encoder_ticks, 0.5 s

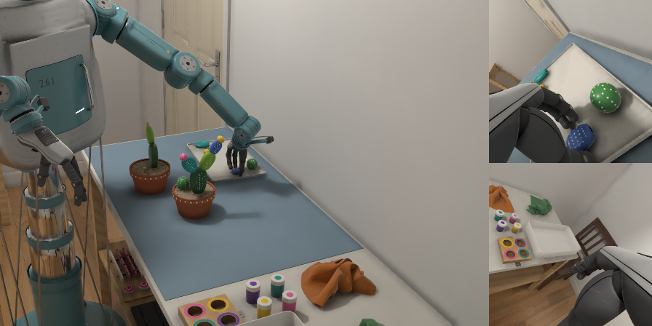R joints 33 51 -14 120 46 -93 31, 464 -326 360, 0 0 -100, 100 0 0, 96, tips 15 -12 123, 21 106 124, 4 106 125. L joints 54 34 -103 23 84 -76 145, 358 537 21, 0 0 -100, 84 -54 1, 45, tips 15 -17 124, 24 -77 125, 6 -77 125. Torso joints 465. Base. Camera 1351 -1068 976, -46 77 -44, 85 53 3
2423,2623,1884,3409,2570,987,2404,96,15,-12,123,21,106,124,4,106,125,2663,2432,875,2306,3008,1182,3697,45,15,-17,124,24,-77,125,6,-77,125,465,0,0,2048

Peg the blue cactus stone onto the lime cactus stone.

2423,2623,1883,3408,2570,987,2404,96,15,-12,123,21,106,124,4,106,125,2655,2410,879,2262,3012,1187,3677,36,15,-22,124,23,-72,125,6,-72,125,465,0,0,2048
